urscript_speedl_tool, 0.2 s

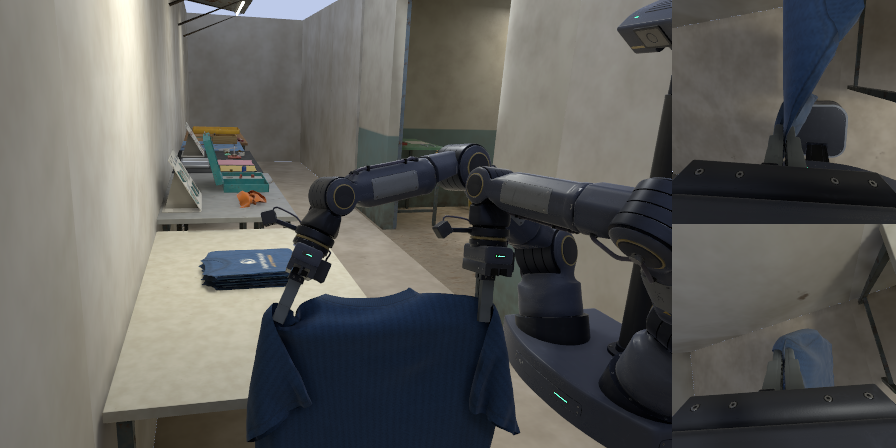R -79 379 825, -36 85 -39, -9 39 92, 3. L 271 381 862, -3 97 -24, -10 23 97, 3. Base. Camera 706, 1 26 97, 100 -4 0

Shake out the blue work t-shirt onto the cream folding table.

speedl(in_tool([-0.019, 0.054, 0.044, 0.00, 0.00, 0.00]), a=5) # right
rq_move(255) # right
speedl(in_tool([-0.003, 0.044, 0.059, 0.03, -0.02, 0.01]), a=5) # left
rq_move(255) # left
set_base([0.000, 0.000, 0.00])
